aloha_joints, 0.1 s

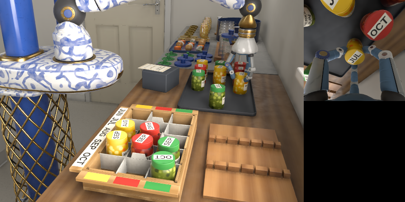R joints -21 67 -26 48 26 70 -3, 681 118 72, 0 1 -100, 100 5 0, 42, tips 0 -28 146, 26 16 147, -25 14 146. Torso joints 581. Base. Camera 612 -1012 427, -22 89 -39, 97 24 0
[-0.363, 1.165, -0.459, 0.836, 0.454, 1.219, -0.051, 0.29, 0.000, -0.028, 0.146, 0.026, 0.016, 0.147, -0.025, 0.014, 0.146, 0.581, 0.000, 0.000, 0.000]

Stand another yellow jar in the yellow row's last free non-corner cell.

[-0.362, 1.135, -0.462, 0.824, 0.444, 1.258, -0.045, 0.19, 0.000, -0.012, 0.140, 0.003, 0.002, 0.136, -0.005, 0.002, 0.137, 0.582, 0.000, 0.000, 0.000]
